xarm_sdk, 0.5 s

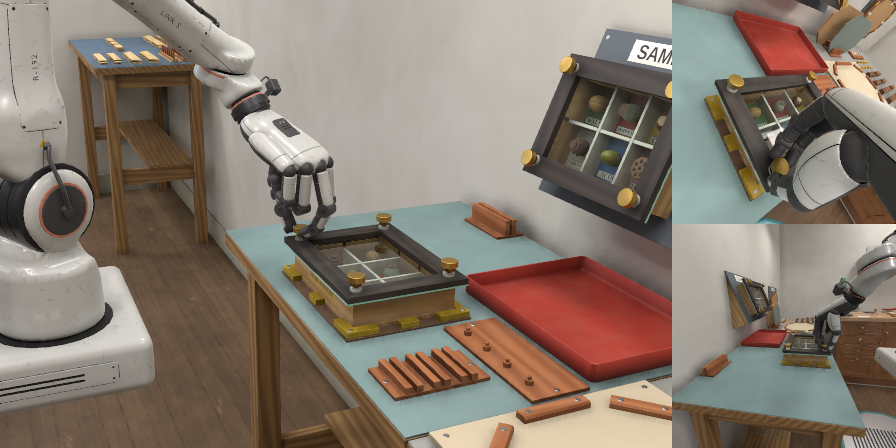R 468 82 93, 0 0 -100, 58 -82 0, 16, tips 21 48 176, 34 86 178, 9 86 177, -14 57 90, -30 56 81. Base. Camera 14 -1145 555, 37 87 -33, 92 -39 1
arm.set_servo_cartesian([468.2, 82.4, 92.9, -179.7, 0.1, 35.2])
arm.set_gripper_position(102)
arm.move_thumb(20.7, 48.2, 175.6)
arm.move_index(33.5, 85.6, 177.7)
arm.move_middle(9.0, 86.1, 176.9)
arm.move_ring(-14.0, 57.0, 90.5)
arm.move_little(-30.3, 55.9, 81.1)
base.move(0.0, 0.0, 0.0)

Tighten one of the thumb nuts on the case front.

arm.set_servo_cartesian([470.8, 83.9, 92.3, -180.1, 0.4, -26.2])
arm.set_gripper_position(4)
arm.move_thumb(23.7, 67.2, 169.6)
arm.move_index(31.5, 74.6, 174.7)
arm.move_middle(8.0, 77.1, 173.9)
arm.move_ring(-13.8, 57.9, 82.9)
arm.move_little(-30.0, 57.9, 74.7)
base.move(0.0, -0.1, 0.0)
